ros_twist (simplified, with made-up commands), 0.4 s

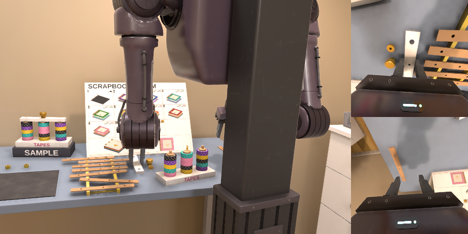R 416 -255 104, 42 -7 -91, 17 99 0, 51. L 447 105 16, 18 -3 -98, 14 99 0, 28. Base. Camera -691 471 472, 89 -40 -23, -41 -91 4

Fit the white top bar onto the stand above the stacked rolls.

right_twist: {linear: {x: 0.000, y: 0.000, z: 0.000}, angular: {x: 0.00, y: 0.00, z: 0.00}}
right_gripper: {position: 0.051}
left_twist: {linear: {x: -0.010, y: -0.008, z: 0.058}, angular: {x: 0.00, y: 0.01, z: -0.09}}
left_gripper: {position: 0.022}
cmd_vel: {linear: {x: 0.000, y: 0.000}, angular: {z: 0.000}}
